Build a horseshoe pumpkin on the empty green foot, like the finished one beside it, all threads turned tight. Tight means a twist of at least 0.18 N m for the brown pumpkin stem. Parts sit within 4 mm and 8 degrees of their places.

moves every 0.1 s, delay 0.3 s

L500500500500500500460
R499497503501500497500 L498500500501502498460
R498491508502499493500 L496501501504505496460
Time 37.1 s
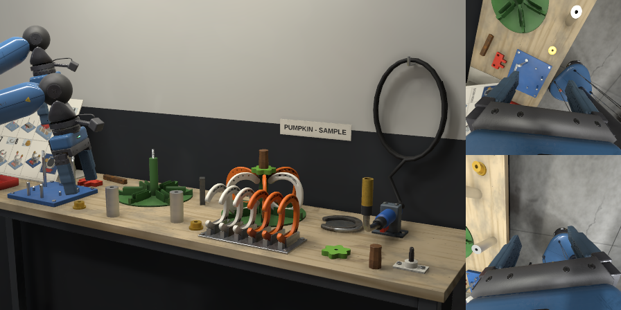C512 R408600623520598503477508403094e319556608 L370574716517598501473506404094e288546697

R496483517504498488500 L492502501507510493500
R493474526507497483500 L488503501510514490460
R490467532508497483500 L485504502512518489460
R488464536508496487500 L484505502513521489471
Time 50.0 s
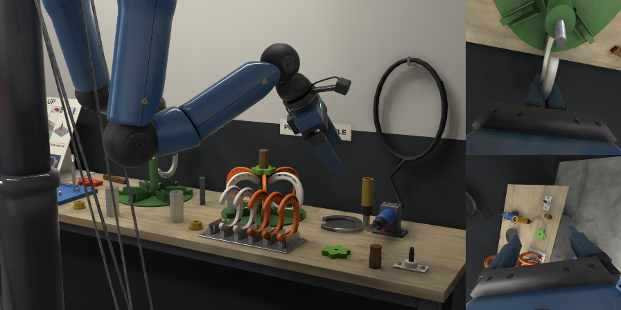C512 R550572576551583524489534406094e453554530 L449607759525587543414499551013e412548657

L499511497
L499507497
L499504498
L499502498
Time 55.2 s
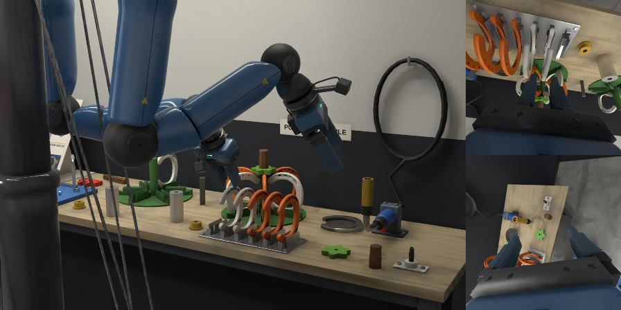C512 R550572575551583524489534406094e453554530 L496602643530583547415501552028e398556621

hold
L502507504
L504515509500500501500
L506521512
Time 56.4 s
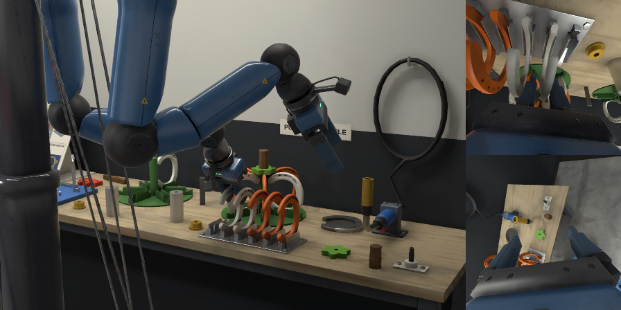C512 R550572575551583524489534406094e453554530 L500616651528583548414499552028e404556621

hold
hold
hold
hold
hold
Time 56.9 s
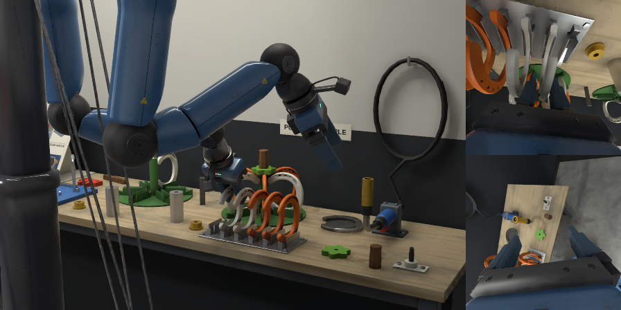C512 R550572575551583524489534406094e453554530 L500616651528583548414499552028e404556621

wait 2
L499491500
L499482500
L500479500498498498500
L499480501494496495500
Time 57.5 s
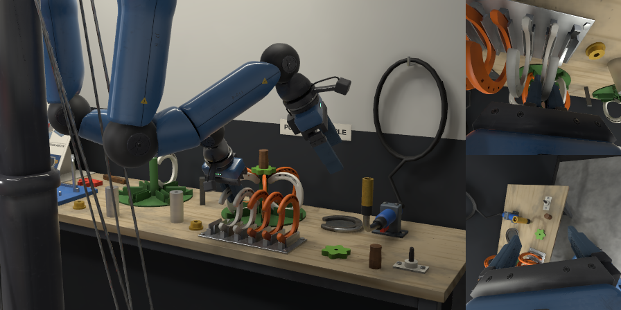C512 R550572575551583524489534406094e453554530 L500616651528583548414499552013e404556621

L493483504490493491500
L486486510487490488500
L477486520486487487500
L468484529487484487500
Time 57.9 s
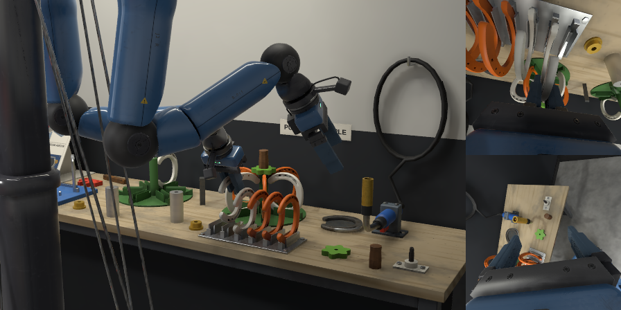C512 R550572575551583524489534406094e453554530 L500608651530584545413504549013e402556621

L465484535489482488500
L466484538491481490500
L467485540494480492500
L468486542496480493500
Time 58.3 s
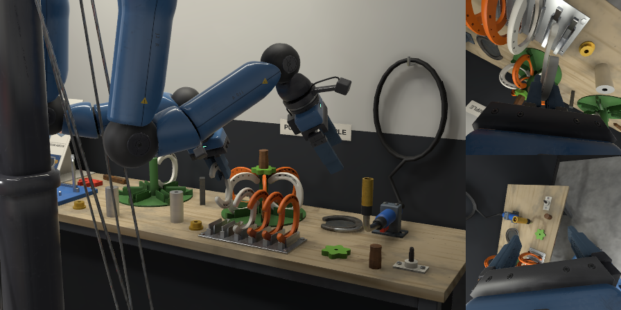C512 R550572576551583524489534406094e453554530 L490601659538586534409530528013e390555618

L468486543496480494500
L468486543497479495500
L468487544498479495500
L467487544498479495500
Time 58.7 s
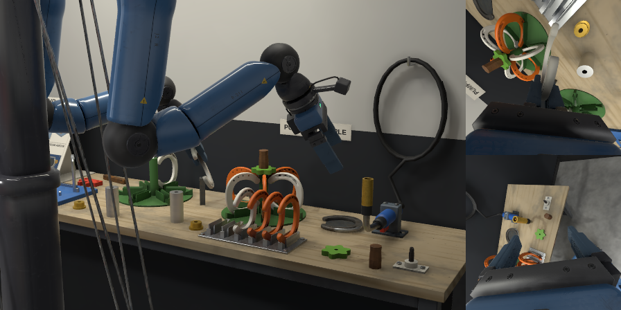C512 R550572575551583524489534406094e453554530 L475595677540584536410544496013e386554610

L467486544498479496500
L467487543498478496500
L467487544499478496500
L466488544499478497500
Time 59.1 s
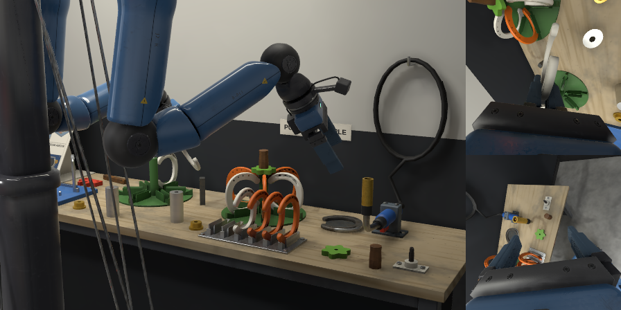C512 R550572576551583524489534406094e453554530 L460589697535583544420551467013e391555609

L466490544499477497500
L465491543499476497500
L462494542499475499500
L461498540498475502500
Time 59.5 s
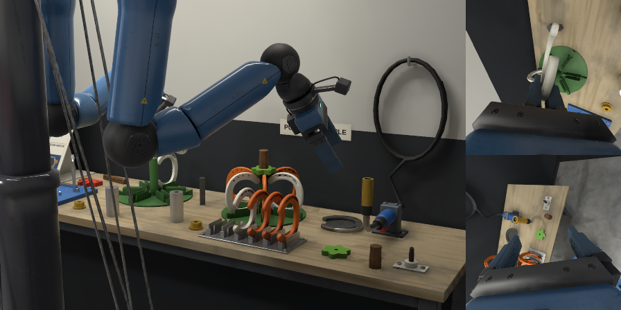C512 R550572575551583524489534406094e453554530 L445584716524582552439554442013e398556615

L462506534495475505500
L463514526492475508500
L468521516489478512500
L475526506486481514500
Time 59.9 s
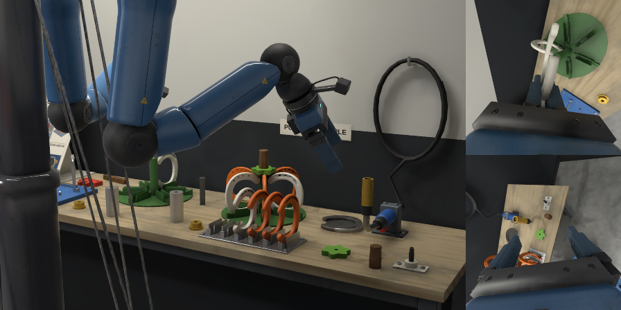C512 R550572576551583524489534406094e453554530 L428582734505583555466553423013e403556628

L483531496483485515500
L490532490481489515500
L497528490482492512500
L501521492485495509500
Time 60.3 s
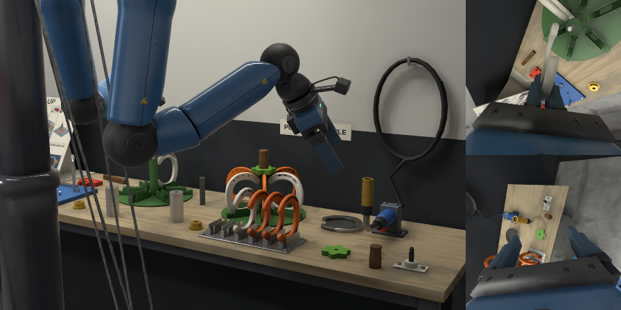C512 R550572576551583524489534406094e453554530 L414592742474589537488535407013e408553644

L502514494489497505500
L501507496493498503500
L500502497496499502500
L500500498
